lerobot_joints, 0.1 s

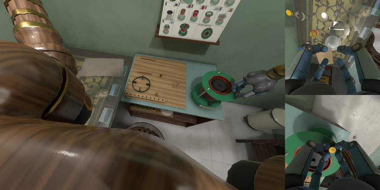R joints 76 95 -99 110 92 -80 -134, 593 -468 994, 0 0 -100, -98 20 0, 31, tips 0 -26 179, 25 0 178, 0 25 179, -25 0 178. L joints 42 109 79 116 -112 -91 -2, -8 731 1212, 0 1 -100, 93 -37 0, 50, tips 0 35 179, 35 0 178, 0 -34 179, -35 0 179. Torso joints 337. Base. Camera 91 23 1559, 39 16 -91, 37 -93 0
{"right_j1.pos": 75.5, "right_j2.pos": 95.2, "right_j3.pos": -98.8, "right_j4.pos": 110.4, "right_j5.pos": 91.8, "right_j6.pos": -80.0, "right_j7.pos": -133.9, "right_grip.pos": 16, "right_thumb_x.pos": 0.0, "right_thumb_y.pos": -25.6, "right_thumb_z.pos": 178.7, "right_index_x.pos": 25.5, "right_index_y.pos": -0.1, "right_index_z.pos": 178.4, "right_middle_x.pos": 0.4, "right_middle_y.pos": 25.3, "right_middle_z.pos": 178.5, "right_ring_x.pos": -25.1, "right_ring_y.pos": -0.1, "right_ring_z.pos": 178.4, "left_j1.pos": 42.2, "left_j2.pos": 109.2, "left_j3.pos": 78.6, "left_j4.pos": 115.8, "left_j5.pos": -111.8, "left_j6.pos": -91.3, "left_j7.pos": -2.1, "left_grip.pos": 26, "left_thumb_x.pos": 0.0, "left_thumb_y.pos": 35.2, "left_thumb_z.pos": 178.7, "left_index_x.pos": 34.6, "left_index_y.pos": 0.0, "left_index_z.pos": 178.5, "left_middle_x.pos": 0.4, "left_middle_y.pos": -34.4, "left_middle_z.pos": 178.9, "left_ring_x.pos": -35.0, "left_ring_y.pos": 0.1, "left_ring_z.pos": 178.6, "t1.pos": 336.8, "forward.pos": 0.0, "left.pos": 0.0, "turn_left.pos": 0.0}

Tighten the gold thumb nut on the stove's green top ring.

{"right_j1.pos": 75.5, "right_j2.pos": 95.7, "right_j3.pos": -98.7, "right_j4.pos": 110.6, "right_j5.pos": 92.2, "right_j6.pos": -80.1, "right_j7.pos": -156.6, "right_grip.pos": 16, "right_thumb_x.pos": 0.0, "right_thumb_y.pos": -25.8, "right_thumb_z.pos": 178.5, "right_index_x.pos": 25.1, "right_index_y.pos": -0.1, "right_index_z.pos": 178.4, "right_middle_x.pos": 0.4, "right_middle_y.pos": 25.1, "right_middle_z.pos": 178.1, "right_ring_x.pos": -25.2, "right_ring_y.pos": -0.2, "right_ring_z.pos": 178.4, "left_j1.pos": 42.2, "left_j2.pos": 109.5, "left_j3.pos": 78.2, "left_j4.pos": 115.5, "left_j5.pos": -112.2, "left_j6.pos": -91.6, "left_j7.pos": -2.0, "left_grip.pos": 26, "left_thumb_x.pos": 0.0, "left_thumb_y.pos": 35.2, "left_thumb_z.pos": 178.7, "left_index_x.pos": 34.9, "left_index_y.pos": 0.0, "left_index_z.pos": 178.6, "left_middle_x.pos": 0.3, "left_middle_y.pos": -34.6, "left_middle_z.pos": 179.0, "left_ring_x.pos": -34.4, "left_ring_y.pos": 0.6, "left_ring_z.pos": 179.1, "t1.pos": 331.3, "forward.pos": 0.0, "left.pos": -0.1, "turn_left.pos": 0.0}
